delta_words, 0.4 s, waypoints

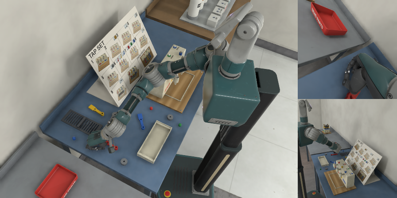R -183 1245 589, 0 100 1, -100 0 -6, 1, tips 18 34 106, 18 57 108, 6 43 69, -9 40 62, -21 39 55. Base. Camera 2042, 5 80 59, 100 -7 0

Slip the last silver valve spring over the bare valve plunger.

R up 28 tipaway 0 close 1t500501500i500497499m500500498r499501498l500501498 B500501500
